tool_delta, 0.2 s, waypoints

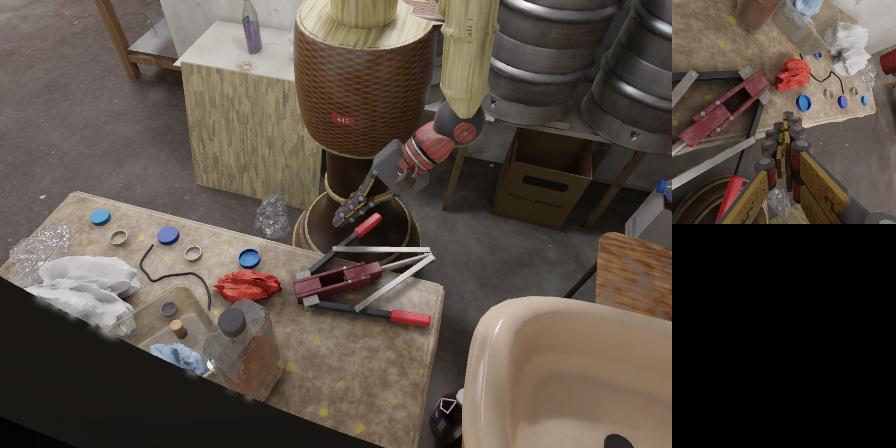R 4 643 524, -70 70 -15, -70 -62 34, 0. Camera 802, -1 79 62, 100 2 0

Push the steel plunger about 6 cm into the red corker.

R478461468496503483501
